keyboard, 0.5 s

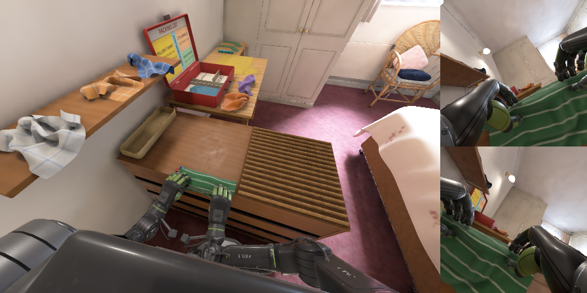R -13 607 259, 4 50 86, 15 -86 49, 20, tips 15 29 125, 21 63 126, 4 64 126, -13 62 122, -27 60 109. L -147 606 304, 47 47 74, -15 87 -46, 26, tips 16 -26 124, 21 -66 125, 4 -67 125, -12 -63 122, -28 -64 109. Base. Head 12 50. Camera 1308, 0 77 64, 100 0 0

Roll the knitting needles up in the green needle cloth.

R> x6 thumb 0 3 0 index 0 -3 0 middle 0 -3 0 ring 0 1 0 little 0 -3 0 L> d1 x4 index 0 2 0 middle 0 2 0 ring 0 3 0 little 0 2 0
